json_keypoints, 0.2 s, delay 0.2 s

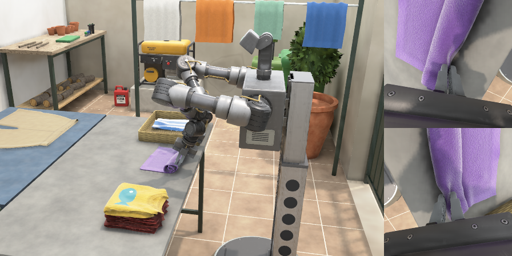R 414 -103 36, 40 5 -91, 91 -2 40, 11. L 424 63 34, 40 -5 -91, -92 -2 -40, 5. Base. Camera 62 1799 923, 16 -92 -37, -98 -17 1
{"right": {"points": [365.3, -108.3, 145.4, 399.7, -102.3, 29.5, 428.0, -102.9, 42.1]}, "left": {"points": [375.7, 68.6, 144.1, 412.7, 62.7, 29.5, 435.5, 63.2, 39.5]}, "base": [0.0, 0.0, 0.000]}

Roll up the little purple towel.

{"right": {"points": [367.9, -107.2, 151.8, 395.9, -101.3, 34.4, 421.8, -101.9, 43.8]}, "left": {"points": [377.7, 68.5, 150.4, 407.8, 62.6, 33.8, 430.6, 63.1, 42.2]}}
